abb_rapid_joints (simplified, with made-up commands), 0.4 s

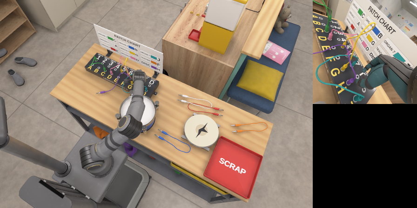R joints 43 52 65 87 -44 35 3, 597 78 135, -5 9 -99, 90 43 0, 13, tips 13 21 105, 13 58 105, 5 37 62. Torso joints 581. Base. Camera 9 -381 1259, 39 22 -89, 49 -87 0
MoveAbsJ [42.6,51.8,65.2,87.2,-44.5,35.5,3.5], v10, fine, tool0;
g_MoveTo 13.2;
Set_thumb [12.7,21.4,104.6];
Set_index [12.7,57.6,105.4];
Set_middle [5.4,36.7,62.1];
Set_torso [580.6];
Set_base [0.0,0.0,0.0];

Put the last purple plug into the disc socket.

MoveAbsJ [54.4,48.1,75.3,95.3,-40.8,38.6,1.3], v150, fine, tool0;
g_MoveTo 12.9;
Set_thumb [12.5,21.1,104.8];
Set_index [12.4,57.5,105.5];
Set_middle [5.3,37.1,61.6];
